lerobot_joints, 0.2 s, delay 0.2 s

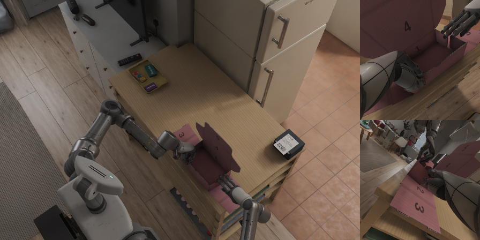R joints 36 52 -38 94 111 -58 -66, 611 -192 827, 8 35 -93, 3 93 36, 40, tips 30 105 101, 27 157 102, 5 165 110, -18 160 101. L joints 53 51 -70 126 40 -70 80, 555 77 879, -16 -17 -97, -97 22 12, 0, tips 17 -41 134, 26 -55 136, 5 -52 132, -11 -47 60. Torso joints 712. Base. Camera 29 -564 2549, 33 44 -84, 78 -63 -2
{"right_j1.pos": 36.4, "right_j2.pos": 52.0, "right_j3.pos": -38.5, "right_j4.pos": 93.8, "right_j5.pos": 111.2, "right_j6.pos": -57.5, "right_j7.pos": -66.5, "right_grip.pos": 39, "right_thumb_x.pos": 30.4, "right_thumb_y.pos": 104.6, "right_thumb_z.pos": 100.9, "right_index_x.pos": 27.2, "right_index_y.pos": 156.7, "right_index_z.pos": 102.2, "right_middle_x.pos": 4.7, "right_middle_y.pos": 165.2, "right_middle_z.pos": 110.4, "right_ring_x.pos": -17.8, "right_ring_y.pos": 160.0, "right_ring_z.pos": 100.9, "left_j1.pos": 53.3, "left_j2.pos": 50.7, "left_j3.pos": -69.6, "left_j4.pos": 126.1, "left_j5.pos": 39.5, "left_j6.pos": -70.0, "left_j7.pos": 80.5, "left_grip.pos": 0, "left_thumb_x.pos": 17.0, "left_thumb_y.pos": -41.0, "left_thumb_z.pos": 133.7, "left_index_x.pos": 26.5, "left_index_y.pos": -55.2, "left_index_z.pos": 136.1, "left_middle_x.pos": 5.4, "left_middle_y.pos": -52.2, "left_middle_z.pos": 131.6, "left_ring_x.pos": -11.0, "left_ring_y.pos": -46.9, "left_ring_z.pos": 60.4, "t1.pos": 711.5, "forward.pos": 0.0, "left.pos": 0.0, "turn_left.pos": 0.0}

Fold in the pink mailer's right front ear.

{"right_j1.pos": 35.2, "right_j2.pos": 51.0, "right_j3.pos": -39.1, "right_j4.pos": 94.7, "right_j5.pos": 107.8, "right_j6.pos": -54.5, "right_j7.pos": -68.5, "right_grip.pos": 38, "right_thumb_x.pos": 30.1, "right_thumb_y.pos": 104.9, "right_thumb_z.pos": 100.6, "right_index_x.pos": 30.3, "right_index_y.pos": 154.6, "right_index_z.pos": 104.8, "right_middle_x.pos": 4.5, "right_middle_y.pos": 165.8, "right_middle_z.pos": 109.9, "right_ring_x.pos": -19.9, "right_ring_y.pos": 151.7, "right_ring_z.pos": 110.2, "left_j1.pos": 52.8, "left_j2.pos": 50.2, "left_j3.pos": -70.3, "left_j4.pos": 125.3, "left_j5.pos": 39.4, "left_j6.pos": -69.5, "left_j7.pos": 79.8, "left_grip.pos": 0, "left_thumb_x.pos": 23.2, "left_thumb_y.pos": -83.8, "left_thumb_z.pos": 109.5, "left_index_x.pos": 17.9, "left_index_y.pos": -30.5, "left_index_z.pos": 123.9, "left_middle_x.pos": 4.7, "left_middle_y.pos": -39.6, "left_middle_z.pos": 123.6, "left_ring_x.pos": -11.0, "left_ring_y.pos": -47.0, "left_ring_z.pos": 60.4, "t1.pos": 710.4, "forward.pos": -0.2, "left.pos": 0.0, "turn_left.pos": 0.0}
